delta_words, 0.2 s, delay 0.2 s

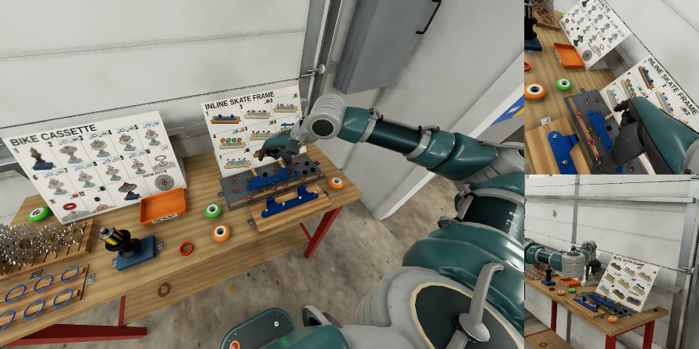R 41 387 386, -1 100 -1, -80 0 60, 72, tips 15 -12 123, 15 105 124, 6 44 75, -10 40 69, -21 38 62. Base. Head -23 48. Camera 569, 0 74 67, 100 0 0

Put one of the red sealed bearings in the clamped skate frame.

R left 1 ccw 1 close 16t500510501i500484500m500500500r500500497l500501498 B500500500 E501500
